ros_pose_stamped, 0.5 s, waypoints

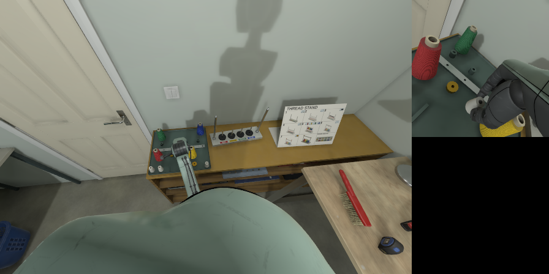R 441 368 77, 0 0 -100, 79 61 0, 9, tips 19 36 149, 21 76 150, 8 53 78, -13 50 70. Base. Head 24 54. Camera 97 30 865, 54 24 -81, 41 -91 0
pose: {position: {x: 0.4414, y: 0.3678, z: 0.0771}, orientation: {x: 0.442, y: 0.897, z: 0.000, w: 0.001}}
gripper: {position: 0.0087}
thumb: {thumb_x: 0.0194, thumb_y: 0.0364, thumb_z: 0.1487}
index: {index_x: 0.0212, index_y: 0.0758, index_z: 0.1500}
middle: {middle_x: 0.0080, middle_y: 0.0526, middle_z: 0.0778}
ring: {ring_x: -0.0134, ring_y: 0.0500, ring_z: 0.0696}
base: {forward: 0.0000, left: 0.0000, turn_left: 0.000}
head: {pan: 0.420, tilt: 0.937}

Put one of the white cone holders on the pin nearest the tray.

pose: {position: {x: 0.4566, y: 0.3681, z: 0.0940}, orientation: {x: 0.442, y: 0.897, z: -0.001, w: 0.000}}
gripper: {position: 0.0000}
thumb: {thumb_x: 0.0205, thumb_y: 0.0490, thumb_z: 0.1455}
index: {index_x: 0.0230, index_y: 0.0630, index_z: 0.1462}
middle: {middle_x: 0.0080, middle_y: 0.0536, middle_z: 0.0762}
ring: {ring_x: -0.0134, ring_y: 0.0509, ring_z: 0.0677}
